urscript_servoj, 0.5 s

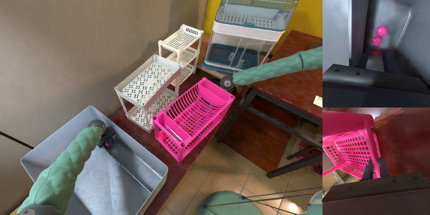R joints 64 47 -102 92 106 -43 17, 693 -173 61, -11 55 -83, 17 -81 -56, 16. L joints 71 48 -109 69 -91 54 -136, 828 500 32, 0 0 -100, 36 -93 0, 39. Torso joints 827. Base. Camera 350 377 904, 51 -27 -82, -51 -86 -3
servoj([1.1196, 0.8157, -1.7851, 1.6129, 1.8494, -0.7470, 0.3022]) # right
rq_move(217) # right
servoj([1.2360, 0.8448, -1.8993, 1.2036, -1.5902, 0.9444, -2.3662]) # left
rq_move(165) # left
set_torso([0.827])
set_base([0.000, 0.000, 0.0000])

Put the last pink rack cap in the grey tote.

servoj([1.1187, 0.8153, -1.7847, 1.6120, 1.8511, -0.7468, 0.3026]) # right
rq_move(255) # right
servoj([1.3363, 0.9277, -1.8799, 1.3456, -1.6123, 1.0480, -2.3178]) # left
set_base([0.000, 0.000, 0.0003])
